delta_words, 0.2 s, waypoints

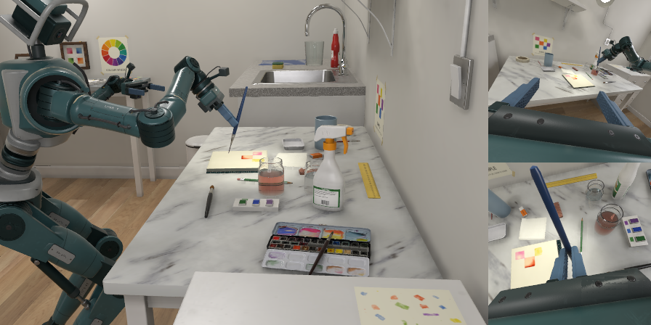R -43 325 1416, 63 78 -4, -4 -1 -100, 9. L -384 302 1929, 84 7 -53, -53 -1 -85, 110. Base. Camera 507, -1 31 95, 100 3 0

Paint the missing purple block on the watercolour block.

R right 13 down 15 away 51 tipaway 0 close 9 L right 0 B500500500
